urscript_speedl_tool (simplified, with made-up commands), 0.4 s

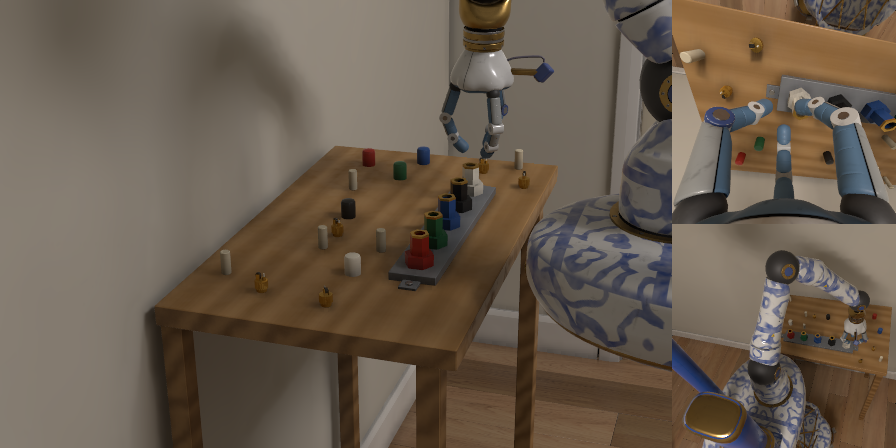R 200 544 1608, -2 100 2, -66 0 -75, 30, tips 0 -23 147, 20 11 146, -20 12 147. Base. Camera 625, -1 38 92, 100 3 0

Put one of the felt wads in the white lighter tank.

speedl(in_tool([-0.019, -0.177, -0.001, 0.07, -0.01, 0.70]), a=5)
rq_move(199)
set_thumb([0.000, 0.000, 0.000])
set_index([0.000, 0.000, 0.000])
set_middle([0.000, 0.000, 0.000])
set_base([0.000, 0.000, 0.000])
